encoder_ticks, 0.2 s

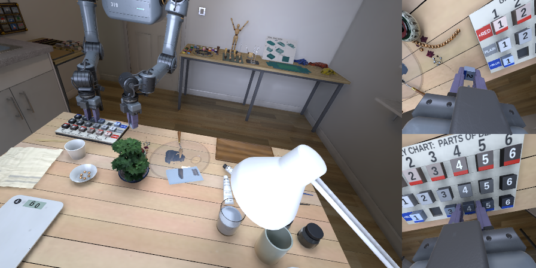R joints 5 -2 -23 85 2 -91 24, 435 -86 36, 0 -1 -100, -4 -100 1, 32. L joints 11 -5 -3 84 -46 -97 11, 469 140 71, 1 1 -100, -62 -78 -1, 24. Torso joints 520. Base. Camera 1199 481 616, -80 -1 -59, -11 99 13
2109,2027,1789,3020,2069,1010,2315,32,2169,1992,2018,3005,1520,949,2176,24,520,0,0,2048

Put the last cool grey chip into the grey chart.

2109,2027,1789,3030,2069,1001,2315,32,2166,1992,2009,3008,1533,949,2195,0,520,0,0,2048
